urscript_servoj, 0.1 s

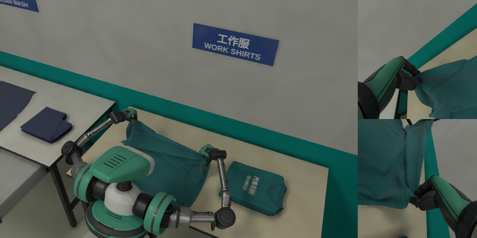R joints 80 64 -45 103 94 -65 -46, 602 -240 942, 42 -4 -91, 32 94 11, 0, tips 14 37 125, 22 52 126, 2 50 127, -13 48 122, -28 49 109. L joints 85 61 -39 114 53 -82 40, 607 267 1033, 34 1 -94, -94 -1 -34, 0, tips 17 -39 125, 22 -54 127, 7 -51 126, -13 -47 122, -28 -49 109. Torso joints 133. Base. Camera -635 -620 2336, 69 32 -65, 44 -90 2
servoj([1.3926, 1.1237, -0.7815, 1.7945, 1.6426, -1.1396, -0.8014]) # right
rq_move(255) # right
set_thumb([0.014, 0.037, 0.125]) # right
set_index([0.022, 0.052, 0.126]) # right
set_middle([0.002, 0.050, 0.127]) # right
set_ring([-0.013, 0.048, 0.122]) # right
set_little([-0.028, 0.049, 0.109]) # right
servoj([1.4847, 1.0678, -0.6871, 1.9960, 0.9228, -1.4311, 0.7062]) # left
rq_move(255) # left
set_thumb([0.017, -0.039, 0.125]) # left
set_index([0.022, -0.054, 0.127]) # left
set_middle([0.007, -0.051, 0.126]) # left
set_ring([-0.013, -0.047, 0.122]) # left
set_little([-0.028, -0.049, 0.109]) # left
set_torso([0.133])
set_base([0.000, 0.000, 0.0000])

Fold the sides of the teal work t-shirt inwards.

servoj([1.3905, 1.1401, -0.7764, 1.8233, 1.6345, -1.1361, -0.7880]) # right
set_thumb([0.021, 0.080, 0.099]) # right
set_index([0.018, 0.027, 0.113]) # right
set_middle([0.006, 0.035, 0.118]) # right
set_ring([-0.013, 0.047, 0.122]) # right
servoj([1.4928, 1.0872, -0.6745, 2.0190, 0.9469, -1.4440, 0.7159]) # left
set_thumb([0.022, -0.083, 0.099]) # left
set_index([0.019, -0.027, 0.113]) # left
set_middle([0.005, -0.038, 0.119]) # left
set_base([0.000, 0.000, -0.0002])
